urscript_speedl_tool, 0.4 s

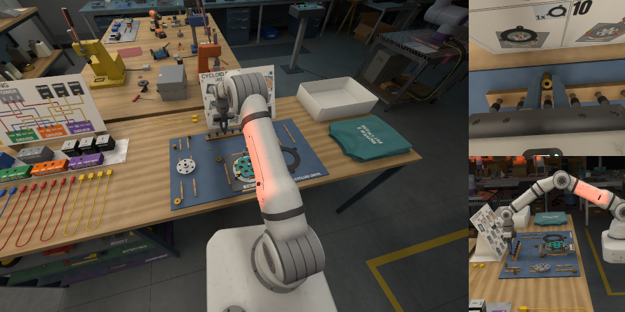R -59 666 726, 0 100 0, 97 0 24, 15. Base. Head -6 52. Camera 708, 0 79 62, 100 0 0

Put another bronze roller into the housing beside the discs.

speedl(in_tool([0.001, 0.000, -0.018, 0.00, 0.00, 0.00]), a=5)
rq_move(255)
set_base([0.000, 0.000, 0.000])
set_head([0.00, 0.00])
